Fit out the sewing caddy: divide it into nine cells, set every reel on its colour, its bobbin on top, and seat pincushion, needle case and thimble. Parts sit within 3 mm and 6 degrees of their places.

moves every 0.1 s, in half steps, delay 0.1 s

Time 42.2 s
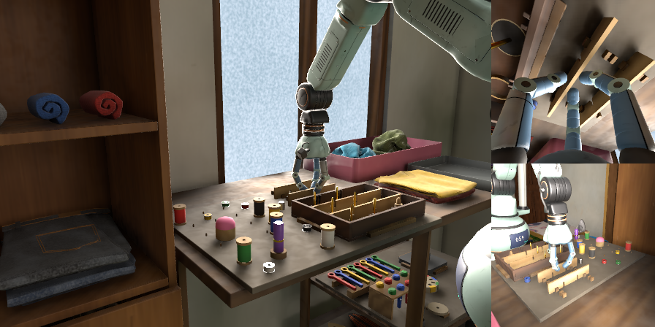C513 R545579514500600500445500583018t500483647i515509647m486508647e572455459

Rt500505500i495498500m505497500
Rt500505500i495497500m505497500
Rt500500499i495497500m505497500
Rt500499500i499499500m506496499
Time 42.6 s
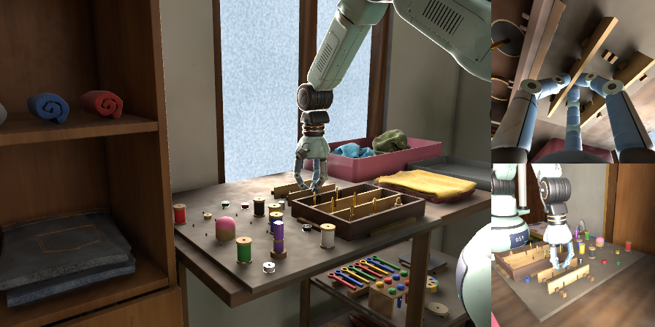C513 R545580514500600501445499584008t500487647i510506647m491506648e572455459

R500496500500498500500t500511494i488493492m512492491
R501474498500494500500t500521489i478487482m523486481
R505448496500486500500t500528483i470483473m529482472
R518430483500464500500i472483475
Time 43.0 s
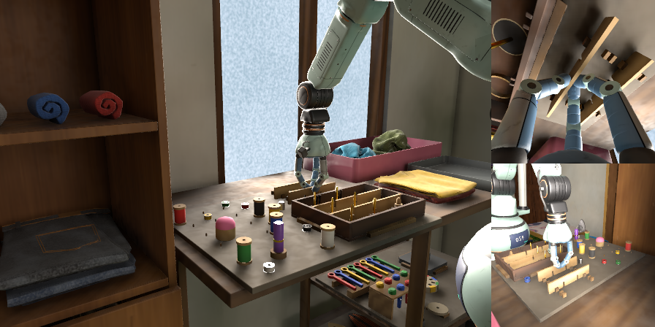C513 R545577514500600501443500582001t500488646i506504645m495504646e573453458

R532426468498438499500t500525484
R540442459498426499500m527482474
R545462455501424498500
R547476454501424498500
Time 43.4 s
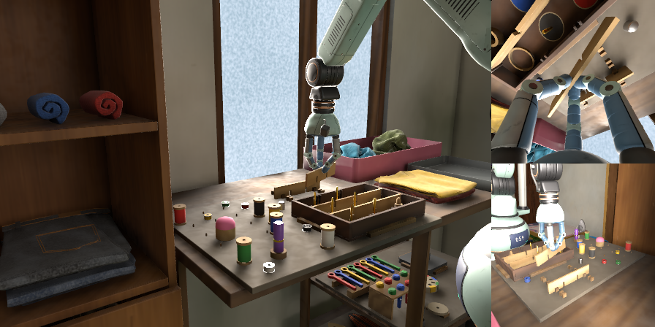C513 R551563508499600500415499553000t500490646i506505645m496505646e579442450

R548482452499422497500
R550488451498422499500
R551494449498424499500
R554508447499424497500
